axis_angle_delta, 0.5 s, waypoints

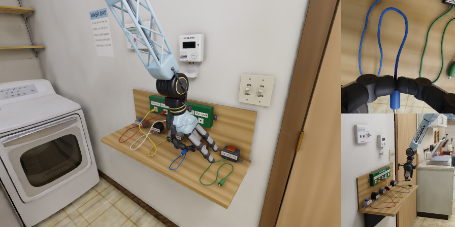R 779 214 102, 19 6 -98, 77 -62 11, 0, tips 0 -15 158, 30 107 170, 0 6 161, -30 109 169. Camera 642 -365 504, 12 92 -38, 99 -15 -4

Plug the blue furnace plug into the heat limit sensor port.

position: -0.6 0.2 8.1; rotation: -0.06 0.04 1.00 47.5; thumb: 0.0 0.9 -0.5; index: 0.0 -0.9 0.4; middle: 0.0 -1.4 -0.9; ring: 0.0 -0.3 0.2
